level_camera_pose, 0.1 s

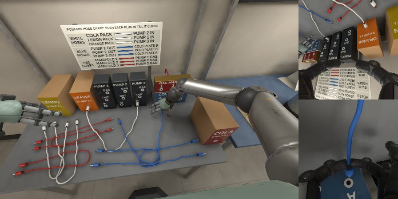R 89 700 527, -23 94 24, -97 -20 -16, 2, tips 0 -10 127, 23 77 145, 0 10 131, -23 78 145. L -437 406 306, 32 74 59, -88 0 47, 26, tips 0 23 129, 23 -103 129, 0 -21 130, -23 -103 129. Base. Camera 738, 0 75 67, 100 0 0
R522675382477594524403480484002t500500500i500500500m500500500r500500500 L391601327532574559412500547026t500500500i500500500m500500500r500500500 B500500500

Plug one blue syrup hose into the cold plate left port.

R522675383476593527403480484000t500508495m500484489 L391602327532574559412500547026
